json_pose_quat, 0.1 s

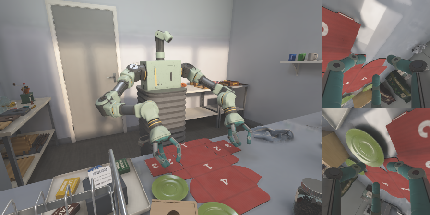R 673 -245 851, 63 11 -77, -42 88 -22, 50, tips 0 -33 146, 29 16 146, -29 16 147. L 684 137 851, 62 -12 -77, 44 87 22, 49, tips 0 33 147, 28 -16 147, -28 -16 147. Base. Camera 1175 -491 1238, -88 38 -27, 40 92 -2
{"right": {"position": [0.673, -0.245, 0.851], "rotation": [0.338, -0.240, 0.910, -0.029], "gripper": 0.050, "thumb": [0.000, -0.033, 0.146], "index": [0.029, 0.016, 0.146], "middle": [-0.029, 0.016, 0.147]}, "left": {"position": [0.684, 0.137, 0.851], "rotation": [0.337, 0.251, 0.907, 0.026], "gripper": 0.049, "thumb": [0.000, 0.033, 0.147], "index": [0.028, -0.016, 0.147], "middle": [-0.028, -0.016, 0.147]}, "base": [0.000, 0.000, 0.000]}

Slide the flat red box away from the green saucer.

{"right": {"position": [0.689, -0.247, 0.844], "rotation": [0.341, -0.239, 0.909, -0.031], "thumb": [0.000, -0.034, 0.146], "index": [0.029, 0.016, 0.147]}, "left": {"position": [0.700, 0.132, 0.843], "rotation": [0.340, 0.250, 0.906, 0.027], "gripper": 0.050, "index": [0.028, -0.017, 0.147], "middle": [-0.028, -0.017, 0.147]}}
